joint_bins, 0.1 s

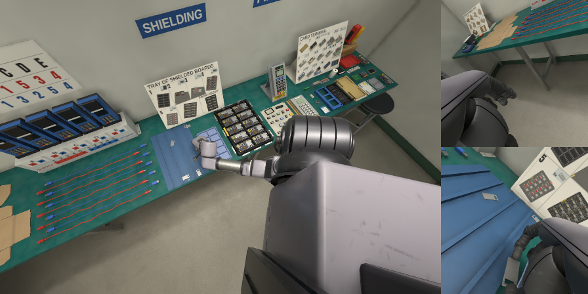R joints -12 9 87 -22 -50 54, 388 -392 23, 0 0 -100, 76 -65 0, 20, tips 15 22 109, 23 70 110, 5 44 64, -12 41 58, -27 38 53. L joints -43 43 134 9 -52 37, 299 360 194, 0 0 -100, -100 0 0, 96, tips 15 12 123, 26 -105 124, 5 -106 125, -16 -106 122, -40 -102 103. Torso joints 614. Base. Head -76 66. Camera 174 -58 900, 10 -40 -91, -97 -24 0

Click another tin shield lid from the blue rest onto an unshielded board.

126 129 130 126 125 134 13 128 128 128 128 128 128 128 129 128 128 129 127 128 129 127 128 128 128 128 128 128 255 128 128 128 128 128 128 128 128 128 128 128 128 128 128 128 128 128 128 128 128 128
